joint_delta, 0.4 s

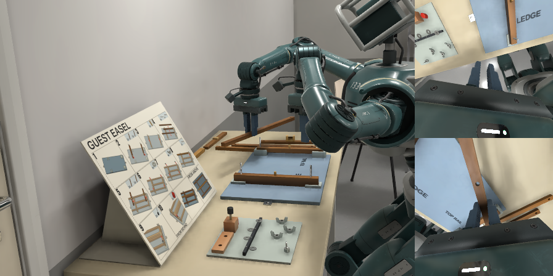R joints 115 24 -109 93 -68 81 -1, 464 -78 900, 0 -1 -100, 91 -42 0, 17. L joints 103 70 -62 141 -55 111 47, 239 248 975, 0 0 -100, -51 -86 0, 16. Torso joints 256. Base. Camera 111 1533 1323, 29 -92 -26, -96 -29 -6

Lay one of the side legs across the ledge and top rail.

R481346555397514527422483 B500500500
